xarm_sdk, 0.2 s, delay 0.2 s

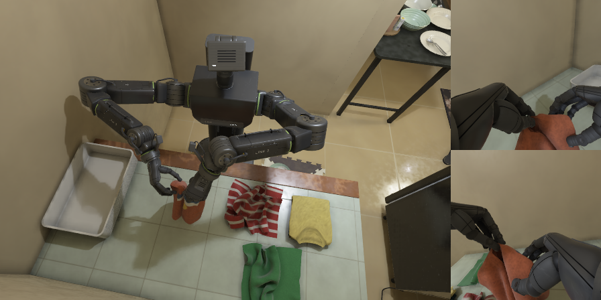R 486 -113 1108, 17 83 -53, 98 -20 0, 33, tips 13 16 104, 18 63 105, 4 61 105, -10 61 102, -23 52 92. L 515 -65 1147, -8 -41 -91, -98 20 0, 0, tips 13 -34 105, 19 -44 106, 3 -43 106, -11 -38 103, -24 -40 91. Base. Camera 747 70 1909, -46 -4 -89, -12 99 2
right.set_servo_cartesian([486.4, -112.7, 1107.8, -179.8, -57.8, 78.4])
right.set_gripper_position(348)
right.move_thumb(12.5, 16.2, 104.4)
right.move_index(17.8, 63.0, 105.5)
right.move_middle(3.6, 60.6, 105.3)
right.move_ring(-10.5, 60.7, 102.0)
right.move_little(-23.1, 52.3, 91.5)
left.set_servo_cartesian([514.8, -64.9, 1146.6, 179.9, -24.9, -101.2])
left.set_gripper_position(0)
left.move_thumb(12.6, -34.1, 104.9)
left.move_index(18.7, -44.1, 106.1)
left.move_middle(2.8, -42.9, 106.4)
left.move_ring(-10.6, -38.0, 102.5)
left.move_little(-23.7, -39.9, 91.3)
base.move(0.0, 0.0, 0.0)

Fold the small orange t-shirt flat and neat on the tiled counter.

right.set_gripper_position(189)
right.move_thumb(12.6, 23.5, 104.5)
right.move_index(17.8, 53.6, 105.5)
right.move_middle(3.6, 52.5, 105.3)
right.move_ring(-10.5, 52.5, 102.0)
right.move_little(-23.3, 45.9, 91.5)
left.set_servo_cartesian([514.8, -65.0, 1146.8, 179.9, -24.9, -101.2])
left.set_gripper_position(5)
left.move_thumb(17.0, -68.0, 85.5)
left.move_index(15.3, -23.4, 96.2)
left.move_middle(4.1, -32.3, 100.4)
left.move_ring(-10.6, -38.6, 102.4)
left.move_little(-23.6, -39.8, 91.3)
